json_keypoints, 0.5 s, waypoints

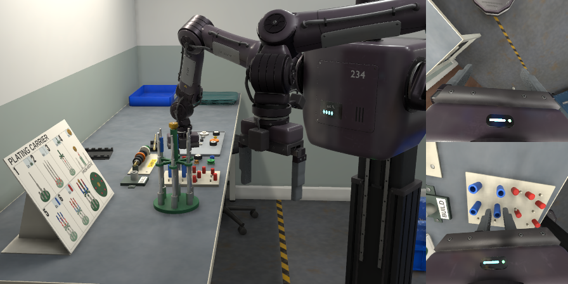R 55 -699 56, 0 0 -100, -83 56 0, 26. L 506 76 315, 0 0 -100, 0 100 0, 110. Base. Camera 1198 642 659, -67 -69 -28, -72 70 -1
{"right": {"points": [54.6, -698.6, 175.9, 73.9, -711.4, 56.0, 36.0, -685.8, 55.9]}, "left": {"points": [506.4, 76.2, 434.6, 506.1, 141.4, 314.8, 506.1, 11.4, 314.5]}, "base": [0.0, 0.0, 0.000]}

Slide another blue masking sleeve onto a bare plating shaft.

{"right": {"points": [54.7, -698.0, 175.8, 63.3, -703.8, 55.8, 46.7, -692.6, 55.7]}, "left": {"points": [506.4, 76.6, 434.5, 506.1, 141.7, 314.6, 506.2, 11.7, 314.5]}}
